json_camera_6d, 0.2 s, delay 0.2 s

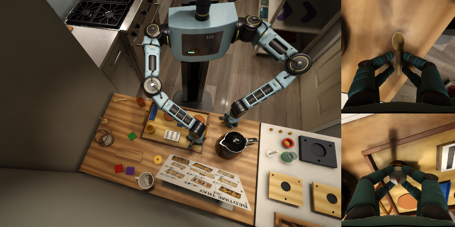R 154 164 990, 9 39 92, -86 -43 27, 14, tips 18 -15 130, 19 15 130, -19 15 130, -19 -15 130. L 389 57 1046, 9 39 92, -17 -90 40, 17, tips 19 16 131, 19 -17 131, -19 -17 131, -19 16 131. Base. Camera 1035, -9 -39 -92
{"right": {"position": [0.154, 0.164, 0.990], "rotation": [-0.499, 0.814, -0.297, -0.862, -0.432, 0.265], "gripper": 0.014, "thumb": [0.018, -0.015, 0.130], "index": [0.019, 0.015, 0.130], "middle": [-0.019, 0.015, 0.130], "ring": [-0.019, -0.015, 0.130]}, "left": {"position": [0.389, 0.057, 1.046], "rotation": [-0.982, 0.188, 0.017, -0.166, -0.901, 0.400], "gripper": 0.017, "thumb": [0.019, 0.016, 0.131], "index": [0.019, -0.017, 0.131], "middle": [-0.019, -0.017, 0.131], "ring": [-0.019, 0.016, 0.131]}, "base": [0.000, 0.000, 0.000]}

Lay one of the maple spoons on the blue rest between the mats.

{"right": {"position": [0.154, 0.167, 0.997], "rotation": [-0.499, 0.814, -0.298, -0.862, -0.432, 0.266], "gripper": 0.001, "thumb": [0.018, -0.008, 0.127], "index": [0.019, 0.004, 0.125], "middle": [-0.019, 0.002, 0.124], "ring": [-0.019, -0.002, 0.124]}, "left": {"position": [0.389, 0.058, 1.051], "rotation": [-0.982, 0.188, 0.015, -0.166, -0.900, 0.402], "gripper": 0.000, "thumb": [0.019, 0.008, 0.131], "index": [0.019, -0.009, 0.131], "middle": [-0.019, -0.009, 0.131], "ring": [-0.019, 0.008, 0.131]}, "base": [0.000, 0.000, 0.000]}
